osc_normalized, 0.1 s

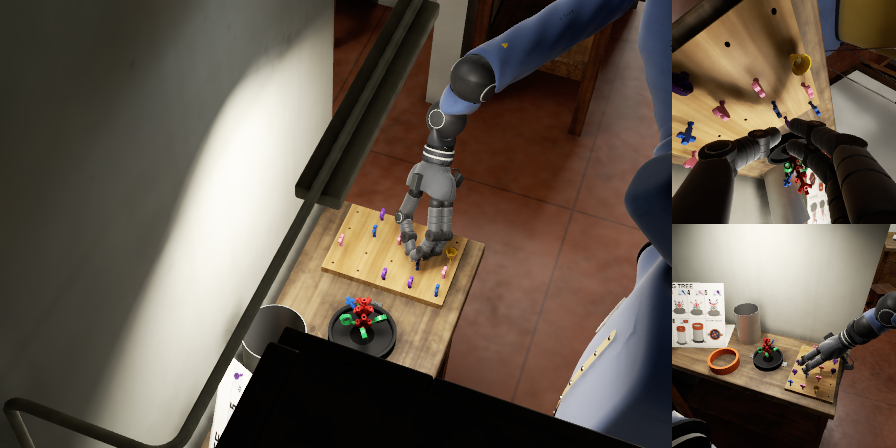R 549 -152 68, -11 58 -81, -87 33 36, 8, tips 0 -15 176, 15 15 178, -15 14 178. Camera 110 1013 1655, 30 -56 -78, -87 -49 2

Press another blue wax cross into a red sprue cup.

[-0.001, 0.000, -0.033, -0.012, 0.002, 0.001, 0.86, 0.000, -0.017, -0.001, 0.000, 0.010, 0.001, 0.000, 0.012, 0.000]
